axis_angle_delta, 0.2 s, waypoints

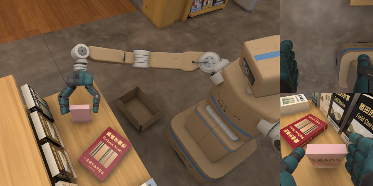R 805 -371 636, 37 75 -55, 90 -45 0, 111, tips 0 -70 180, 43 67 184, 14 67 184, -14 67 184, -43 67 184. L 430 374 525, -11 1 -99, 0 -100 -1, 156, tips 0 97 180, 43 -93 183, 14 -93 183, -14 -93 183, -43 -93 183. Camera 896 124 1473, -38 -43 -82, -85 52 12

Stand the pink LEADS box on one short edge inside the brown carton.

right position: 0.1 0.3 0.5; rotation: -0.90 0.43 0.06 9.6; gripper: 11.2; thumb: 0.0 -0.1 0.0; index: 0.0 0.0 0.0; middle: 0.0 0.0 0.0; ring: 0.0 0.0 0.0; little: 0.0 0.1 0.0
left position: 0.0 0.0 0.0; rotation: -0.69 -0.72 0.00 0.1; index: 0.0 0.0 0.0; middle: 0.0 0.0 0.0; ring: 0.0 0.0 0.0; little: 0.0 0.0 0.0
